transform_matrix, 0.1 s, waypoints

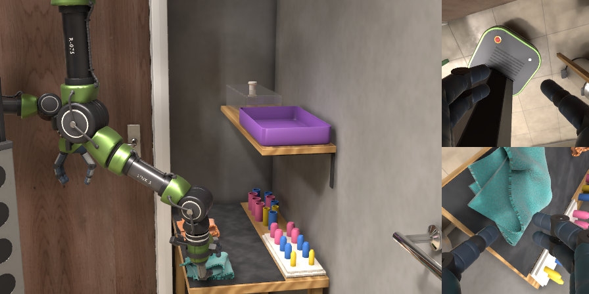R 307 -434 802, 69 23 -69, 65 22 72, 37, tips 0 -28 146, 12 26 147, -12 26 147. L 258 60 955, 0 0 -100, 45 -89 0, 56, tips 0 37 145, 12 -36 147, -12 -36 146. Base. Camera -812 -1319 1480, 77 59 -24, 61 -79 0
right matrix: -0.321 0.653 0.686 0.307 0.947 0.224 0.231 -0.434 -0.003 0.723 -0.691 0.802; gripper: 0.037; thumb: 0.000 -0.028 0.146; index: 0.012 0.026 0.147; middle: -0.012 0.026 0.147
left matrix: 0.892 0.452 0.003 0.258 0.452 -0.892 0.001 0.060 0.003 0.001 -1.000 0.955; gripper: 0.056; thumb: 0.000 0.037 0.145; index: 0.012 -0.036 0.147; middle: -0.012 -0.036 0.146
base: 0.000 0.000 0.000

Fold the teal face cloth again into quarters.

right matrix: -0.399 0.624 0.672 0.320 0.917 0.268 0.295 -0.447 0.004 0.734 -0.679 0.796; gripper: 0.035; thumb: 0.000 -0.027 0.146; middle: -0.012 0.027 0.147
left matrix: 0.890 0.455 0.002 0.258 0.455 -0.890 -0.007 0.060 -0.001 0.007 -1.000 0.954
